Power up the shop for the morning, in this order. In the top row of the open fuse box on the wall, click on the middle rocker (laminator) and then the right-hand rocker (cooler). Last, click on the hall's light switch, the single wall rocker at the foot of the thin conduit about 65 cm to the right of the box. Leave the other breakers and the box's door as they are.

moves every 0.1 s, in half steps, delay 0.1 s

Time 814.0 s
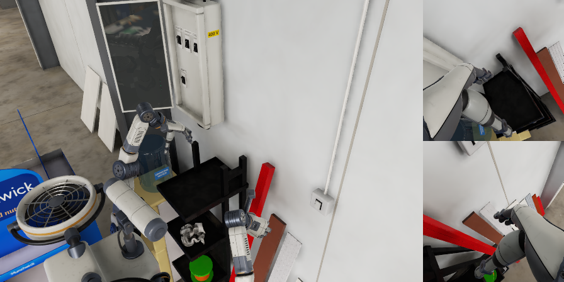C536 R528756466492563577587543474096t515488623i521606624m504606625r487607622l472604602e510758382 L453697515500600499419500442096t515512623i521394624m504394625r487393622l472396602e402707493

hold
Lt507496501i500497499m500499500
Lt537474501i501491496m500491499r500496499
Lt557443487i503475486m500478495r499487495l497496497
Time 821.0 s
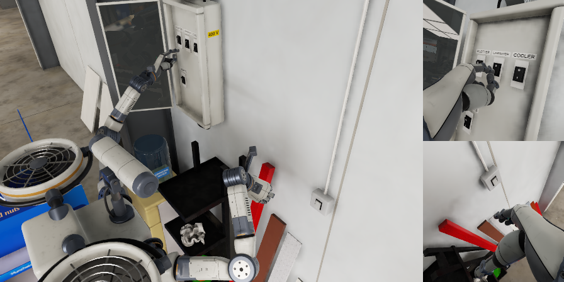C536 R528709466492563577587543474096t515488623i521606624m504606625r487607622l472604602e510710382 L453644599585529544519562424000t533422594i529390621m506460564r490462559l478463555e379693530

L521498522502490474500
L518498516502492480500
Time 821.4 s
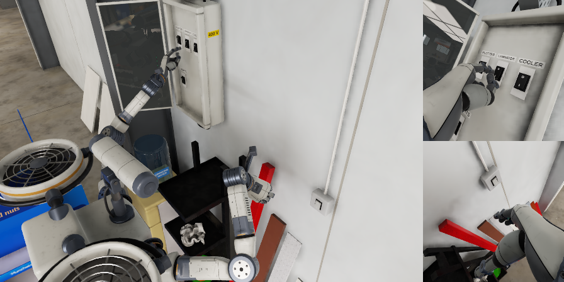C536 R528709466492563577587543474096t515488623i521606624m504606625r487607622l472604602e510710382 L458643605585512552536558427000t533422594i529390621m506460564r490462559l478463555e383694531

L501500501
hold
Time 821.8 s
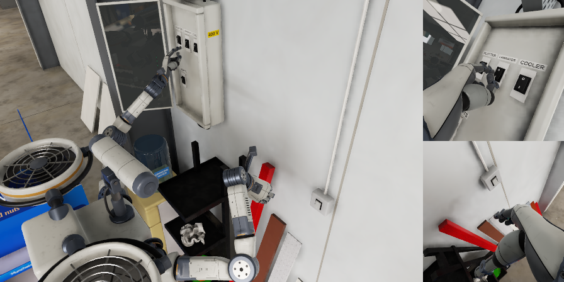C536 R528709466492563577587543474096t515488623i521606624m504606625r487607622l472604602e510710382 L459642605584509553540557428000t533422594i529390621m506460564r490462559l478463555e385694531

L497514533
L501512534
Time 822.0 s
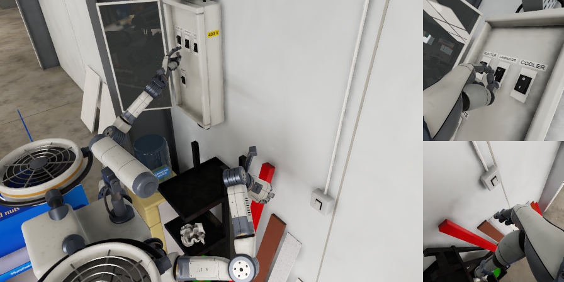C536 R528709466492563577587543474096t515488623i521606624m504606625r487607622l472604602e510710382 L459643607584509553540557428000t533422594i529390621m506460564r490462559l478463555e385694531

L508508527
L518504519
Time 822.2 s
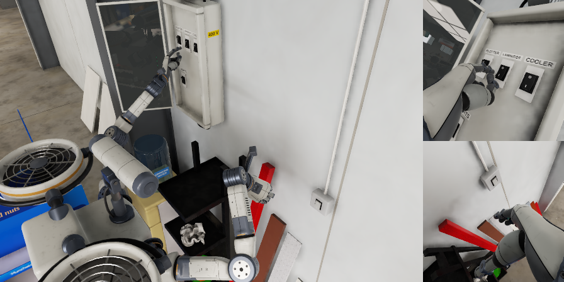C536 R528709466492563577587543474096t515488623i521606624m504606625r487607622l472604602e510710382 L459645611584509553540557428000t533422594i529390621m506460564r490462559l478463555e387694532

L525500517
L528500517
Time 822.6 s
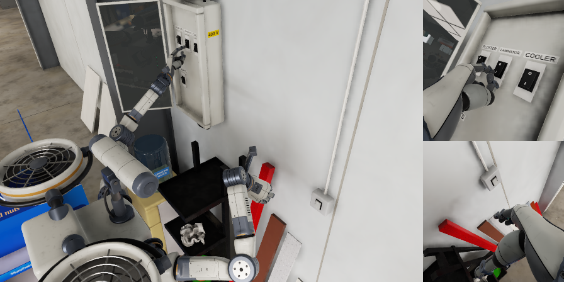C536 R528709466492563577587543474096t515488623i521606624m504606625r487607622l472604602e510710382 L463645615584509553540557428000t533422594i529390621m506460564r490462559l478463555e394693531

L481504485i501500500
L467504477i500499500
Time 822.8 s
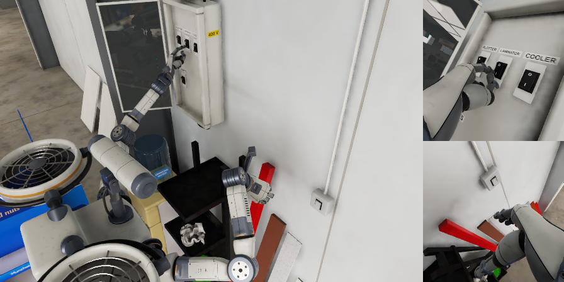C536 R527708465492563577587542474096t515488623i521606624m504606625r487607622l472604602e510710382 L463645614584508554540557428000t533422594i528391621m506460564r490462559l478463555e394693531

L459500471e442510501
L466496474
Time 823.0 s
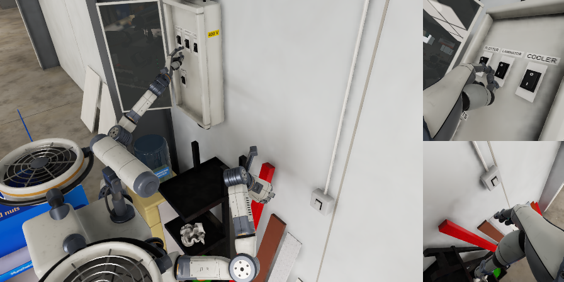C536 R528709466492563577587543474096t515488623i521606624m504606625r487607622l472604602e510710382 L460645613584509554540557428000t533422594i529391621m506460564r490462559l478463555e388695532

L481498485
L497502497
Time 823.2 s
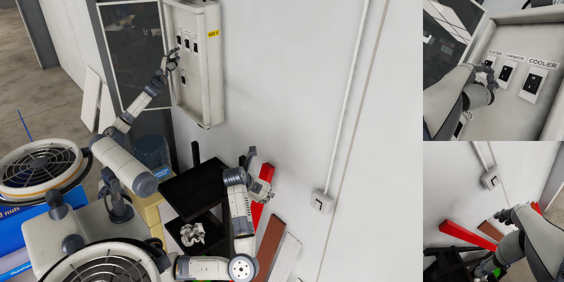C536 R527708465492563577587543474096t515488623i521606624m504606625r487607622l472604602e510710382 L455645609584508554540557428000t533422594i529390621m506460564r490462559l478463555e383695532

hold
hold
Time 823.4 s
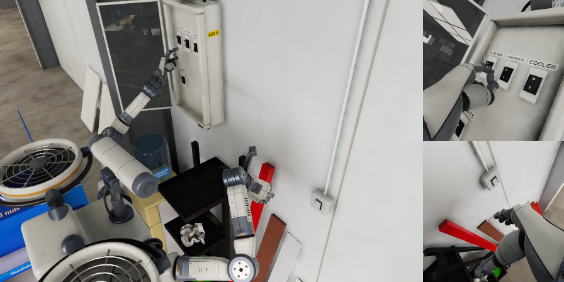C536 R528709466492563577587543474096t515488623i521606624m504606625r487607622l472604602e510710382 L455645609584509553540557428000t533422594i529390621m506460564r490462559l478463555e382696532

hold
hold
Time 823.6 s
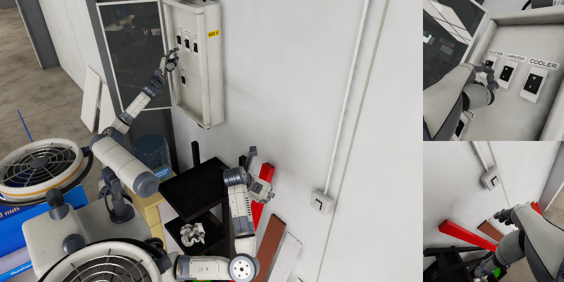C536 R528709466492563577587543474096t515488623i521606624m504606625r487607622l472604602e510710382 L455645609584509553540557428000t533422594i529390621m506460564r490462559l478463555e382696532

L500500500
L507500493
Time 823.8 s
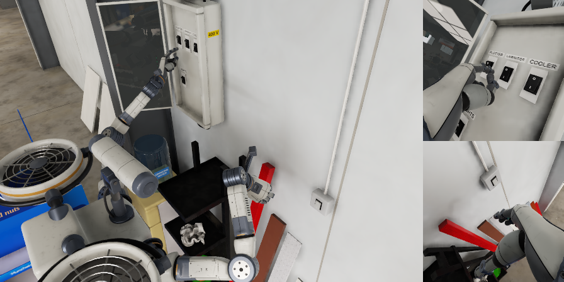C536 R527709466492563577587543474096t515488623i521606624m504606625r487607622l472604602e510710382 L455645609584509553540557428000t533422594i529390621m506460564r490462559l478463555e382696532

L515500475
L527500459
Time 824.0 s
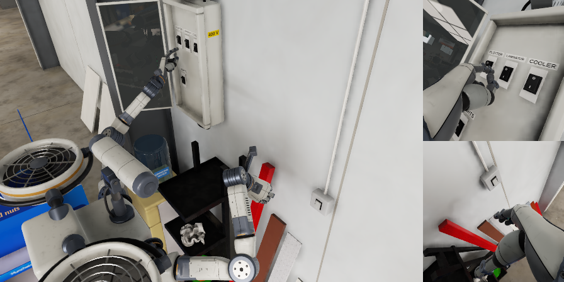C536 R528709466492563577587543474096t515488623i521606624m504606625r487607622l472604602e510710382 L455645608584509553540557428000t533422594i529390621m506460564r490462559l478463555e382696532

L539500449
L547500449
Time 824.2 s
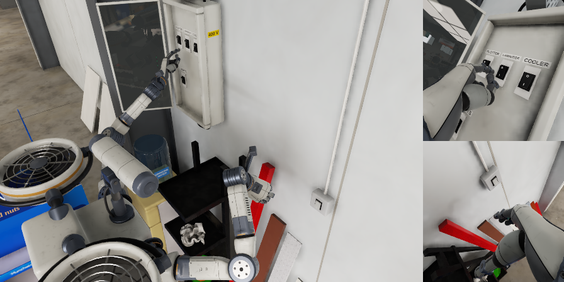C536 R527709466492563577587543474096t515488623i521606624m504606625r487607622l472604602e510710382 L458645604584509553540557428000t533422594i529390621m506460564r490462559l478463555e382696532

L548502460
L542502478e522486496
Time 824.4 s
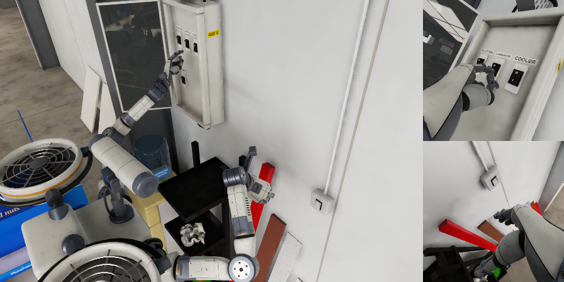C536 R527709466492563577587543474096t515488623i521606624m504606625r487607622l472604602e510710382 L463645599584508554540557428000t533422594i529390621m506460564r490462559l478463555e384696532

L534500499
L527498512
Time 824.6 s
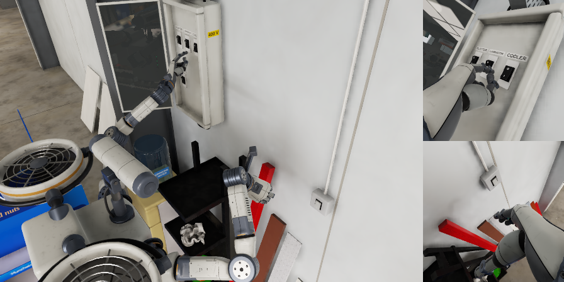C536 R528709466492563577587543474096t515488623i521606624m504606625r487607622l472604602e510710382 L468645596584509553540557428000t533422594i529390621m506460564r490462559l478463555e386695532

L528500517
L526500519
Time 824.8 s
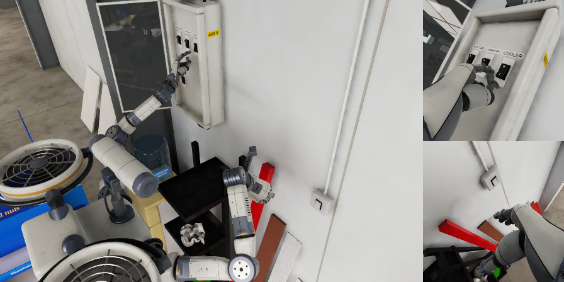C536 R528709466492563577587543474096t515488623i521606624m504606625r487607622l472604602e510710382 L471645597584509553540557428000t533422594i529390621m506460564r490462559l478463555e389694531

L525502517
L509500505
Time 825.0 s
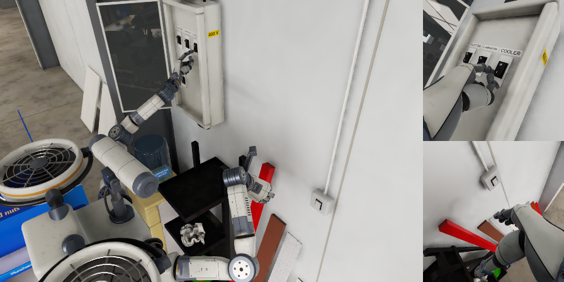C536 R528709466492563577587543474096t515488623i521606624m504606625r487607622l472604602e510710382 L474645599584509553540557428000t533422594i529390621m506460564r490462559l478463555e393693531

L490504491
L471504481i501501500
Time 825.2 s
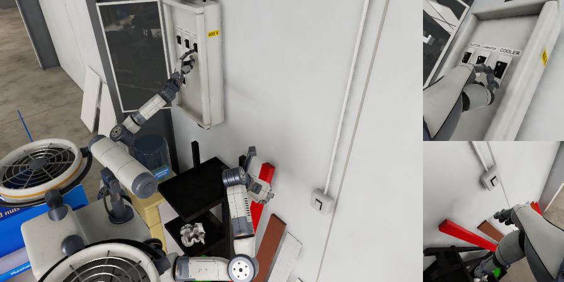C536 R527708465492563577587542474096t515488623i521606624m504606625r487607622l472604602e510710382 L474644599584508554540557429000t533422594i528390621m506460564r490462559l478463555e394693531

L461500475
L462496473e460504499
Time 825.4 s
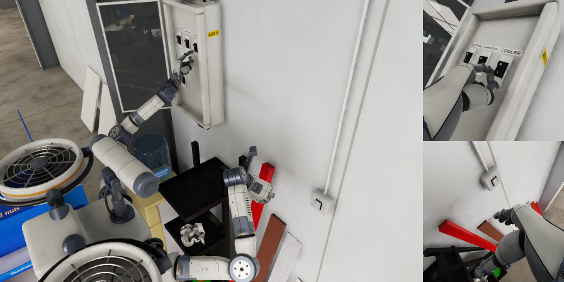C536 R528709466492563577587543474096t515488623i521606624m504606625r487607622l472604602e510710382 L472645598584509554540557428000t533422594i529390621m506460564r490462559l478463555e390694531

L474498481
L488500492
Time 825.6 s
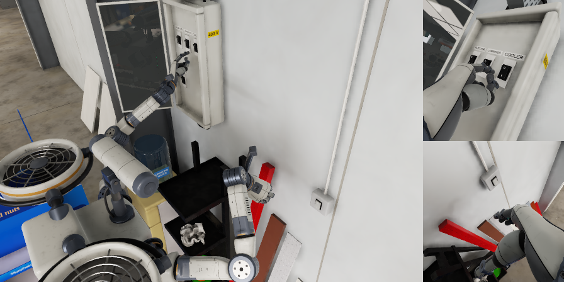C536 R527709466492563577587543474096t515488623i521606624m504606625r487607622l472604602e510710382 L467645595584508554540557428000t533422594i529391621m506460564r490462559l478463555e386695531

hold
hold
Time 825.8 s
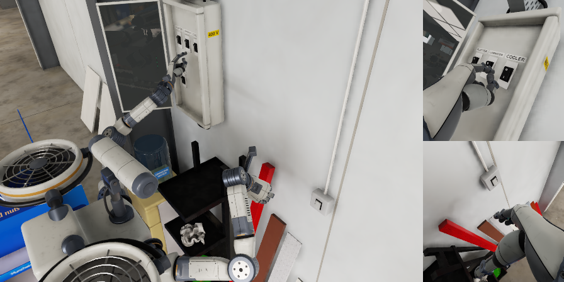C536 R527709465492563577587543474096t515488623i521606624m504606625r487607622l472604602e510710382 L466645594584508553540557428000t533422594i529391621m506460564r490462559l478463555e384695531

hold
hold
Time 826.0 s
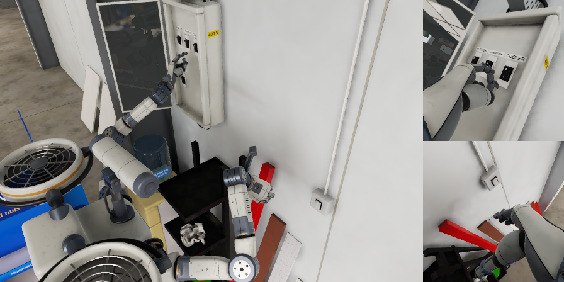C536 R528709466492563577587543474096t515488623i521606624m504606625r487607622l472604602e510710382 L466645594584509553540557428000t533422594i529391621m506460564r490462559l478463555e384695531

hold
hold
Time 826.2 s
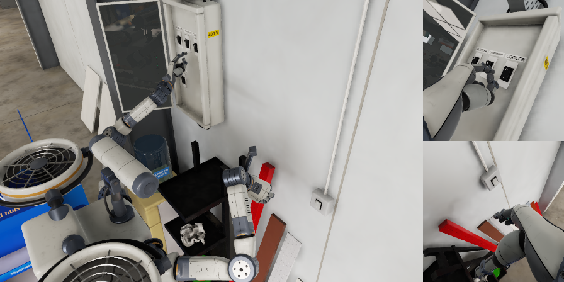C536 R527709466492563577587543474096t515488623i521606624m504606625r487607622l472604602e510710382 L466645594584508553540557428000t533422594i529391621m506460564r490462559l478463555e384695531

Rt518509502i501507497m500503500r500501500
Rt548539497i502520490m500516497r499508497l499502499
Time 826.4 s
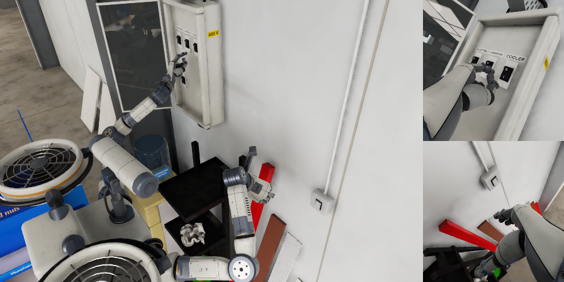C536 R528709466492563577587543474096t515488623i521606624m504606625r487607622l472604602e510710382 L466645594584509553540557428000t533422594i529391621m506460564r490462559l478463555e384695531

Rt558569479i504529482m500529491r498521491l496506496
Rt536587459i505530476m500537482r497525486l492512490
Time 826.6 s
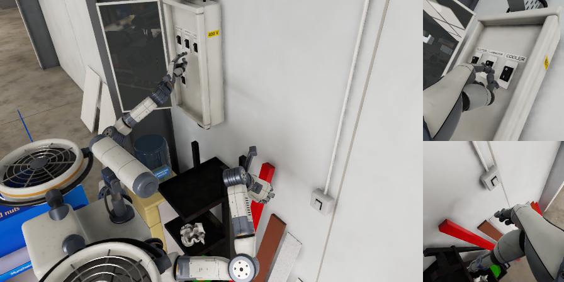C536 R528709466492563577587543474096t538500625i522613621m504612625r487609621l472605602e510710382 L466645594584509553540557428000t533422594i529391621m506460564r490462559l478463555e384695531

Rt497577456m501529481r496526482l491514488
Rt481548471l492513487
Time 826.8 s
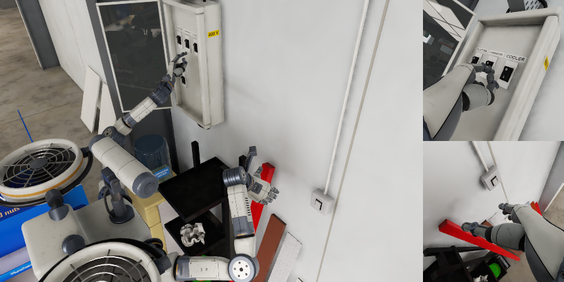C536 R528709466492563577587543474066t579554604i525634607m504637616r485627613l468610599e510710382 L466645594584509553540557428000t533422594i529391621m506460564r490462559l478463555e384695531

Rt484520487i500503496r499506495l496505494
Rt491505499i501498502m500493506r500498502l498502497
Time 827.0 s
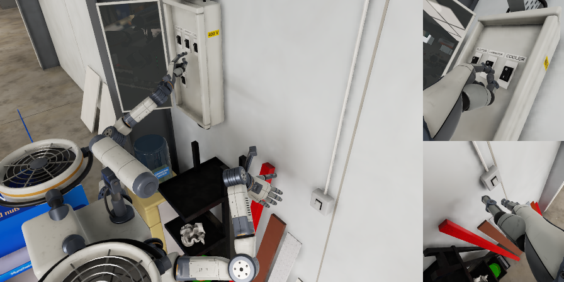C536 R528709466492563577587543474034t567596579i526640602m505651605r483641602l462619590e510710382 L466645594584509553540557428000t533422594i529391621m506460564r490462559l478463555e384695531

Rt493494509i502492508m500452523r501471517l500492506
Rt489487515i503484512m500404505r505420511l506456515
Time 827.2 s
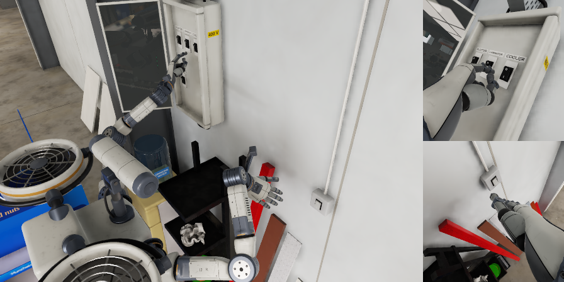C536 R528709466492563577587543474028t560601576i526638603m505650605r483641602l461619591e510710382 L466645594584509553540557428000t533422594i529391621m506460564r490462559l478463555e384695531

Rt481481515i502477514m501402456r507402469l514424493
Rt480486509m501443439r505432443l516432458
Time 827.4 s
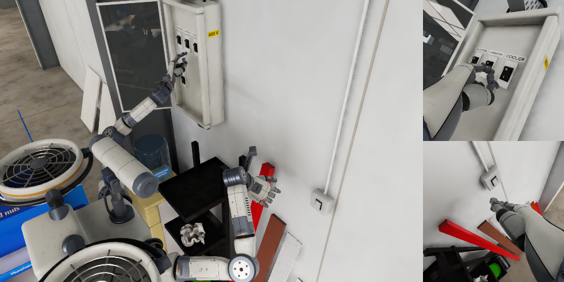C536 R528709466492563577587543474003t554595585i528630611m504597626r485604620l463604602e510710382 L466645594584509553540557428000t533422594i529391621m506460564r490462559l478463555e384695531

Rt485493502r502478449l515469450
Rt494497499i500500499m500500487l505496473
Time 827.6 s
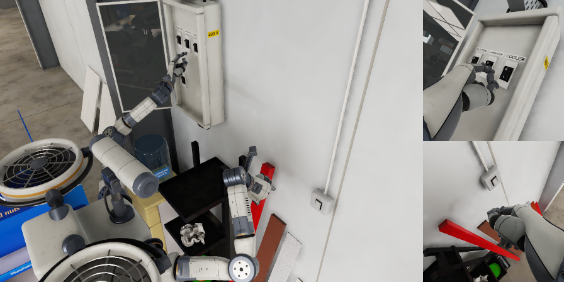C536 R528709466492563577587543474000t539583593i529612622m505540578r490537582l474541585e510710382 L466645594584509553540557428000t533422594i529391621m506460564r490462559l478463555e384695531

Rt498497501i500500499m500500496r500501494l500500493
Rt500498501i500501499r500500498l500500498
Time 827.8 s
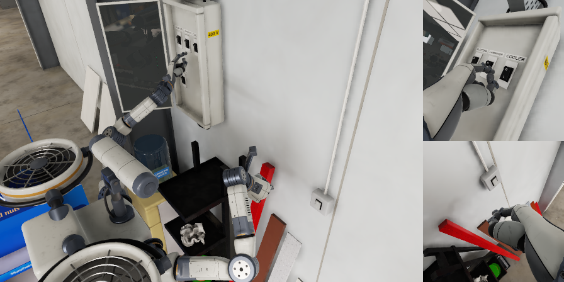C536 R528709466492563577587543474000t533581593i528609623m505540566r490537561l478537558e510710382 L466645594584509553540557428000t533422594i529391621m506460564r490462559l478463555e384695531

Rr500501499e503510508
Rt500499500i501504498r500501499l500500498e506522520
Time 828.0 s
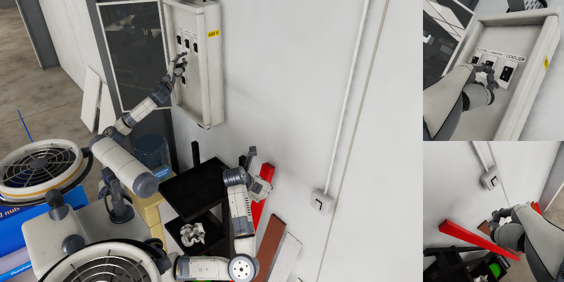C536 R528709466492563577587543474000t533579594i528606624m505540564r490537560l478537557e510710382 L466645594584509553540557428000t533422594i529391621m506460564r490462559l478463555e384695531

Re507524525
Rl500501499e507528525
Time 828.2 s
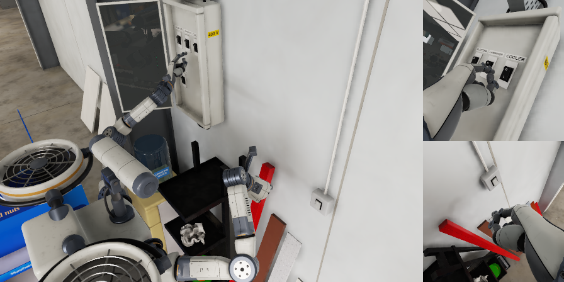C536 R527709466492563577587543474000t533579595i528606624m505540564r490537559l478537556e511713384 L466645594584509553540557428000t533422594i529391621m506460564r490462559l478463555e384695531

R501504499e505528521 L497502497
R504516496501500493500 L484504491
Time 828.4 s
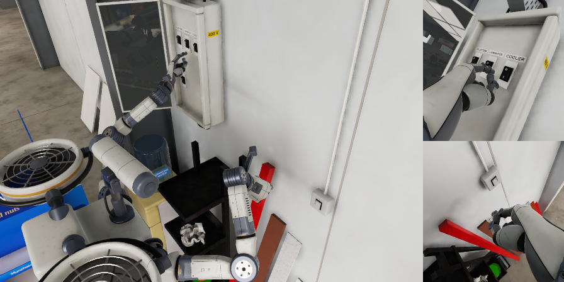C536 R528708466492563577587543474000t533578594i528606624m505540564r490538559l478537555e511715387 L466645594584509553540557428000t533422594i529391621m506460564r490462559l478463555e384695531

R511530491502500486500 L471506479
R521546484503500479500 L459512465
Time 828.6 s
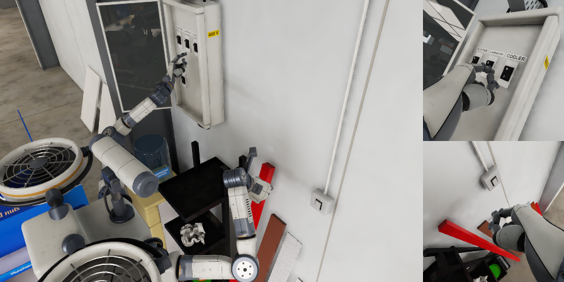C536 R528710465493563577588541474000t533578594i528606624m505540564r490538559l478538555e512718387 L465645593584509553540557428000t533422594i529391621m506460564r490462559l478463555e382695531

R526556481506498473500 L454524455
R530564479507498469500 L454536449
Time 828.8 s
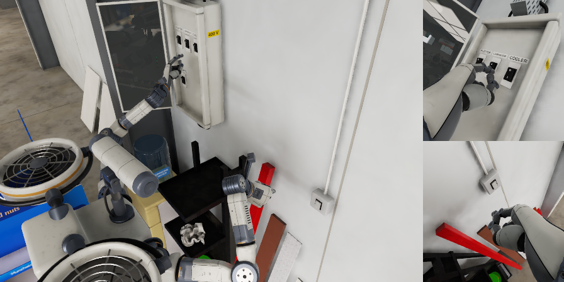C536 R530715464498562578590534475000t533578594i528606624m505540564r490538559l478538555e511722382 L460647589584508553540557428000t533422594i529391621m506460564r490462559l478463555e378698532

R532566480507498466500 L460542446
R533566482507498466500 L468542449
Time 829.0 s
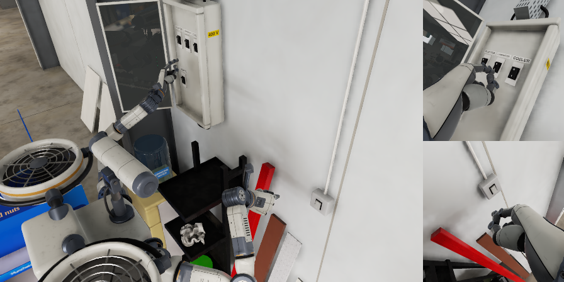C536 R534722462504560580594524477000t533578594i528606624m505540564r490538559l478538555e509727375 L455650584584508553540557428000t533422594i529391621m506460564r490462559l478463555e372702532

R535566483507498466500 L477540457
R535562486506498464500 L486532468
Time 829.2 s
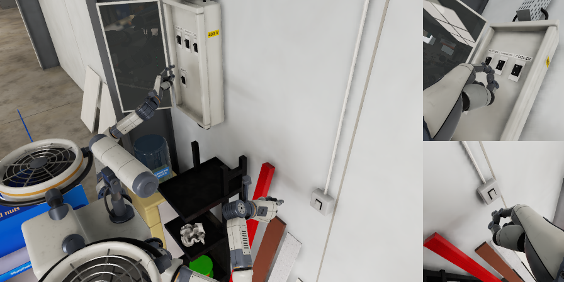C536 R538728460511557581597512478000t533578594i528606624m505540564r490538559l478538555e505731367 L452655578584508554540557428000t533422594i529391621m506460564r490462559l478463555e367706531

R531554490506498467500 L494522480
R521536495503500479500 L498512490
